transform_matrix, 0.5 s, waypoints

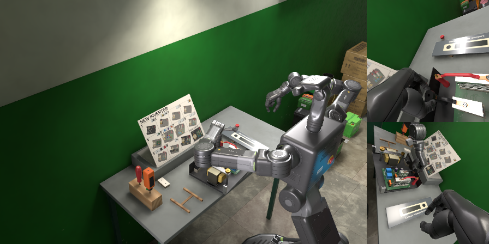R 369 -299 272, 0 0 -100, 71 71 0, 7, tips 15 31 124, 15 62 125, 6 43 74, -10 40 66, -21 39 60. L 515 16 111, -1 0 -100, -71 71 1, 9, tips 16 -30 124, 16 -65 125, 7 -43 72, -10 -40 63, -21 -40 57. Base. Camera -477 1252 1375, 59 -57 -57, -70 -71 -1
right matrix: -0.708 0.706 -0.003 0.369 0.706 0.708 -0.001 -0.299 0.002 -0.003 -1.000 0.272; gripper: 0.007; thumb: 0.015 0.031 0.124; index: 0.015 0.062 0.125; middle: 0.006 0.043 0.074; ring: -0.010 0.040 0.066; little: -0.021 0.039 0.060
left matrix: -0.705 -0.709 -0.007 0.515 -0.709 0.705 0.003 0.016 0.003 0.007 -1.000 0.111; gripper: 0.009; thumb: 0.016 -0.030 0.124; index: 0.016 -0.065 0.125; middle: 0.007 -0.043 0.072; ring: -0.010 -0.040 0.063; little: -0.021 -0.040 0.057
base: 0.000 0.000 0.000

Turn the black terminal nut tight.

right index: 0.015 0.063 0.125; middle: 0.006 0.044 0.074; ring: -0.010 0.041 0.065
left matrix: -0.998 -0.064 0.003 0.517 -0.064 0.998 0.007 0.016 -0.003 0.007 -1.000 0.111; gripper: 0.000; thumb: 0.016 -0.044 0.120; index: 0.017 -0.051 0.121; middle: 0.007 -0.043 0.067; ring: -0.010 -0.040 0.059; little: -0.021 -0.041 0.054
